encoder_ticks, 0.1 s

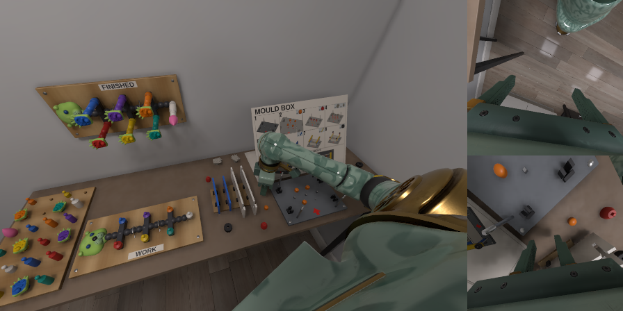R joints 12 50 -14 114 95 -124 31, 374 -363 40, 0 1 -100, -64 77 1, 36. L joints 14 117 -46 135 98 -51 130, 252 436 130, 1 -2 -100, -99 13 -2, 110. Torso joints 339. Base. Head -36 44. Camera 132 -48 579, 58 -42 -70, -59 -81 0
2182,2619,1892,3347,3125,637,2404,36,2210,3383,1520,3587,3164,1471,3522,110,339,0,0,2048,1641,2551

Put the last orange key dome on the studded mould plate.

2182,2619,1892,3347,3123,638,2403,36,2210,3383,1520,3587,3164,1471,3522,110,339,0,0,2048,1641,2551
